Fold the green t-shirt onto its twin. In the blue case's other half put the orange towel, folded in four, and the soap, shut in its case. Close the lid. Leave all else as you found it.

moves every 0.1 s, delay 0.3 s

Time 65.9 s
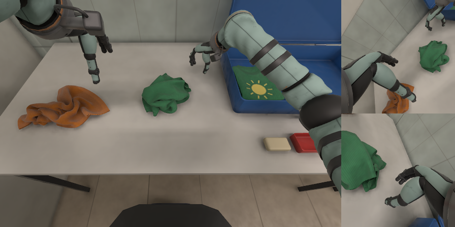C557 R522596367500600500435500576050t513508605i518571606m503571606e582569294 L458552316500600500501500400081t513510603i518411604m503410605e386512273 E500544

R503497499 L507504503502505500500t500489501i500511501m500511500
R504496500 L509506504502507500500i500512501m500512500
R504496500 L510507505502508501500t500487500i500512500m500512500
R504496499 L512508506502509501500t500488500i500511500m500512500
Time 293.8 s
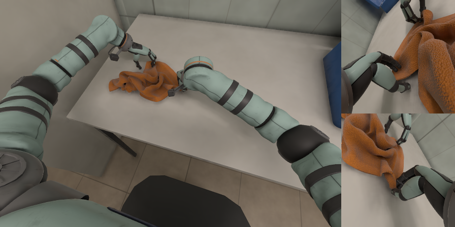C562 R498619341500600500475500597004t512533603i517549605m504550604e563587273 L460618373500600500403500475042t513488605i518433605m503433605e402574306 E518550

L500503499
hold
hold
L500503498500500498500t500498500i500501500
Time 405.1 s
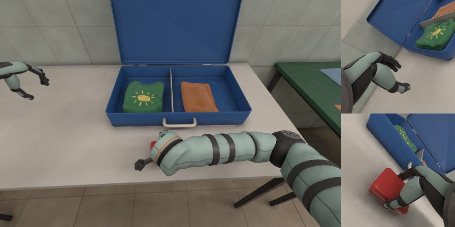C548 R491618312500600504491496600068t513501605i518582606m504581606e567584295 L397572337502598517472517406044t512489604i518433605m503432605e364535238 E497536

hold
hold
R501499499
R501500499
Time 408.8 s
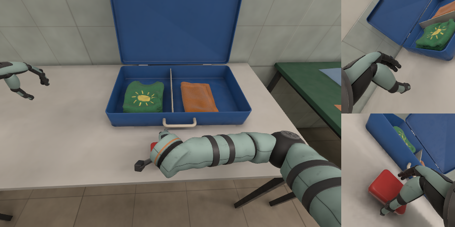C548 R491617313500600505491495599081t513490603i518588605m504589606e567584295 L397572337502598517472517406044t512489604i518433605m503432605e364535238 E497536

R502493501495501500500
R501495501
hold
hold
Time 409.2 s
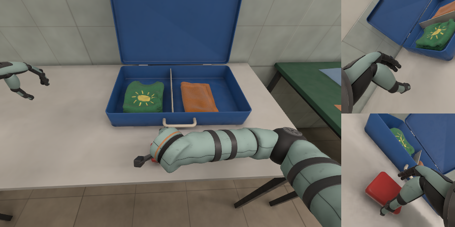C548 R491613313500600501492499600081t513490603i518588604m504589606e567581296 L397572337502598517472517406044t512489604i518433605m503432605e364535238 E497536

Rt500502501i500497501m500498500
Rt500508501i500492501m500492500
R501499499t500511501i500488501m500489500
Rt500512501i500489500m500489500
Rt500512500i500490499m500489499
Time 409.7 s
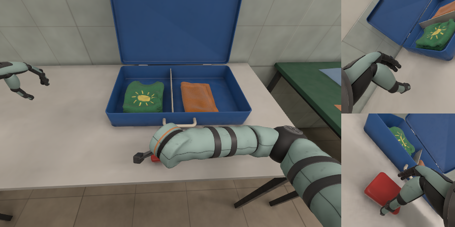C548 R491613313500600500492500600081t513492604i518585605m504587606e567581296 L397572337502598517472517406044t512489604i518433605m503432605e364535238 E497536

Rt500512500i500490500m500489500
Rt500511500i500489500m500488500
Rt500512500i500489500m500488500
Rt500504500i500497500m500499500
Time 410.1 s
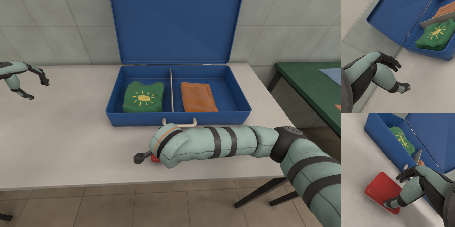C548 R491613313500600500492500600053t513506605i518571605m504573605e567581296 L397572337502598517472517406044t512489604i518433605m503432605e364535238 E497536

Rt501514498i499492499m500496499
Rt500501500i500498500m500497500
Rt500505499i500495499m500496499
Rt501512497i500490498m500493499
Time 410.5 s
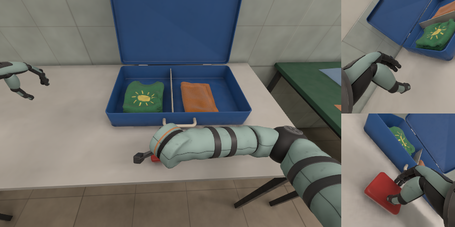C548 R491613313500600500492500600035t513516605i518563605m504565605e567581296 L397572337502598517472517406044t512489604i518433605m503432605e364535238 E497536

Rt500499500i500501500m500499500
R501499499
R501500499
hold
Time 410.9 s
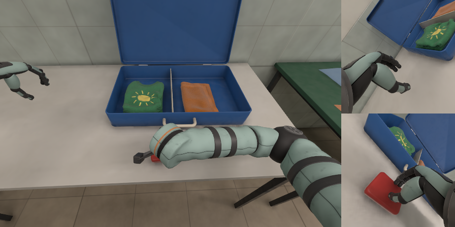C548 R491613313500600500492500600018t514526603i518554604m504559604e567581296 L397572337502598517472517406044t512489604i518433605m503432605e364535238 E497536

R501500499
hold
R501500499
hold
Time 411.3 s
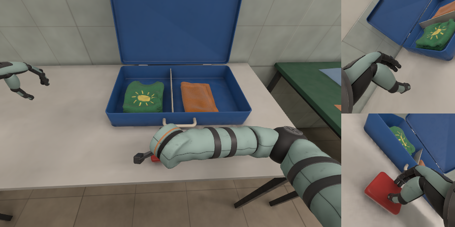C548 R491614313500600500492500600029t513519604i518560605m504560605e567581296 L397572337502598517472517406044t512489604i518433605m503432605e364535238 E497536

R501500499
hold
R501500499
R501500499
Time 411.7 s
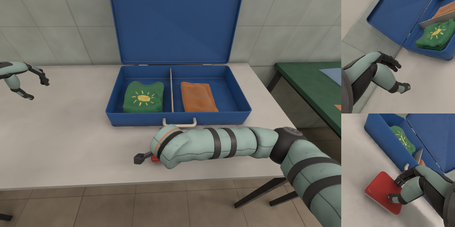C548 R491614313500600500492500600029t513519604i518560605m504561605e567582296 L397572337502598517472517406044t512489604i518433605m503432605e364535238 E497536

R501500499
R501500499
R501500498
R501500498
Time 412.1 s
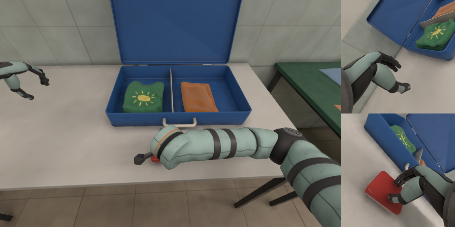C548 R491615313500600500492500600029t513519604i518560605m504561605e567582296 L397572337502598517472517406044t512489604i518433605m503432605e364535238 E497536

hold
R501499499
hold
hold
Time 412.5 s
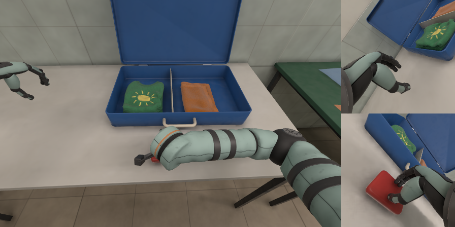C548 R491616313500600500492500600029t513519604i518560605m504561605e567583296 L397572337502598517472517406044t512489604i518433605m503432605e364535238 E497536

R501501499
R501503499
R501503499
R501505499t500499500
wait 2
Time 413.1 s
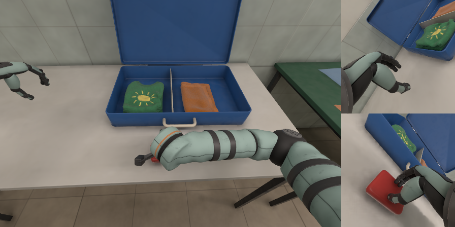C548 R491616313500600500492500600029t513519604i518561605m504561605e567583296 L397572337502598517472517406044t512489604i518433605m503432605e364535238 E497536

R501506499t499499501m499500501
R501507499
R501507499i500501501
R501508499t500498501
hold
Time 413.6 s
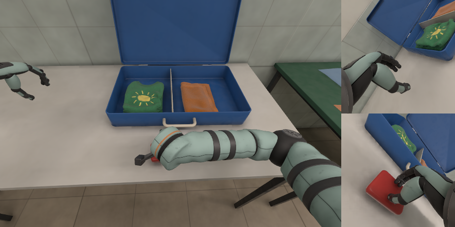C548 R491616314500600501492499600029t513518604i518560605m504560605e567583296 L397572337502598517472517406044t512489604i518433605m503432605e364535239 E497536

hold
R502510499
R501512499m500502500
R501514498
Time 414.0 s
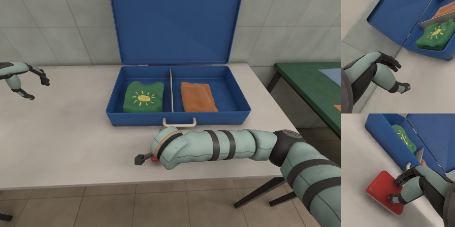C548 R491617314500600500492499600029t512518604i518560605m503560605e567584296 L397572337502598517472517406044t512489604i518433605m503432605e364535239 E497536

R501517498
R501518499
R500500501500500500500i501502500
Rt501497501
hold
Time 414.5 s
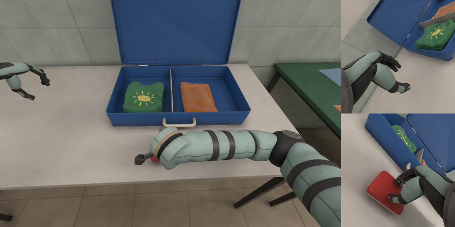C548 R491617315499600501492499600029t512519604i517560605m503561605e567584297 L397572338502598518472517406044t512489604i518433605m503432605e364536240 E497536

Rt501500500i500500501m500499500
Rt502501500i500499500
Rt502497500i500503500m500503500
R501500498t502494500i499504499m500505500
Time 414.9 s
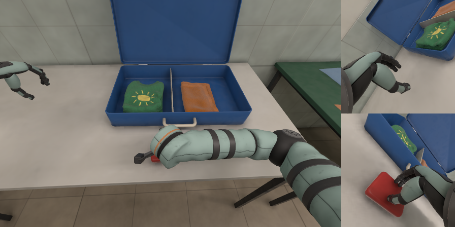C548 R491616314499600500492500600033t512516605i518562605m503562605e567583295 L397572337502598517472517406044t512489604i518433605m503432605e364535238 E497536

R502499498t502493500i499505499 L501500500
R502498497t501493500
R501496497t500495500i500501500
R501495497t499498500i500499501
